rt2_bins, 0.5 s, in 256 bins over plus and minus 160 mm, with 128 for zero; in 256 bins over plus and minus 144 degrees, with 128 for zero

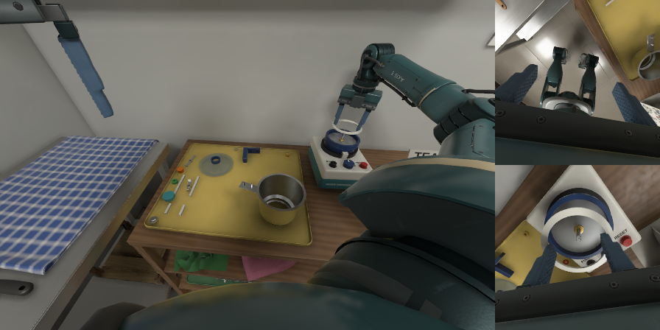R 364 -666 991, 1 1 -100, -93 -37 -2, 65. L 351 33 1225, 0 0 -100, 0 -100 0, 110. Base. Head -35 42. Camera 98 -48 1310, 61 -43 -67, -57 -82 0

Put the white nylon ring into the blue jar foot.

0 127 126 107 128 128 128 88 128 128 128 128 128 128 0 128 128 128 128 128
